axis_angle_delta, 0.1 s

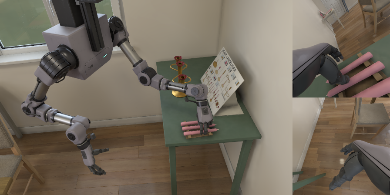R 242 -297 70, 36 55 -75, 26 -84 -48, 96, tips 15 -12 123, 26 105 124, 5 106 125, -16 106 122, -40 102 103. L 612 135 54, -1 0 -100, -56 83 0, 57, tips 15 -10 124, 24 -83 125, 5 -83 126, -11 -40 66, -27 -37 60. Base. Camera 860 -766 1033, -43 65 -62, 87 48 -10

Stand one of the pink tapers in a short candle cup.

right position: 0.0 0.0 0.0; thumb: 0.0 0.0 0.0; index: 0.0 0.0 0.0; ring: 0.0 0.0 0.0
left position: 0.0 0.0 -1.9; rotation: 0.05 -1.00 -0.02 0.3; gripper: 3.8; thumb: 0.0 -1.1 0.0; index: -0.1 1.1 0.0; middle: 0.0 1.1 0.0; ring: 0.0 0.0 0.0; little: 0.0 0.0 0.0
